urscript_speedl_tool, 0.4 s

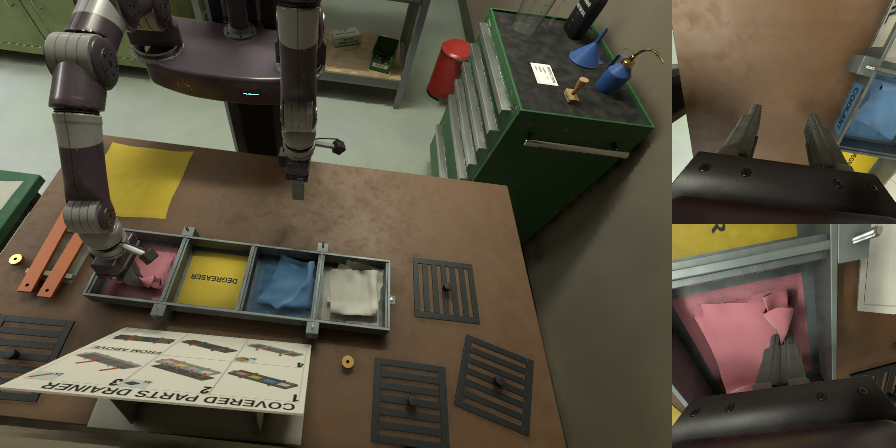R -413 780 311, -1 99 -15, -9 -15 -99, 4. L -36 677 532, 0 100 0, -7 0 -100, 55. Base. Camera 812, 7 85 53, 100 -8 0

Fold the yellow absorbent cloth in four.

speedl(in_tool([-0.001, 0.010, 0.002, -0.04, 0.00, 0.00]), a=5) # right
rq_move(209) # right
speedl(in_tool([0.000, 0.000, 0.000, 0.00, 0.00, 0.00]), a=5) # left
rq_move(107) # left
set_base([0.000, 0.000, 0.000])
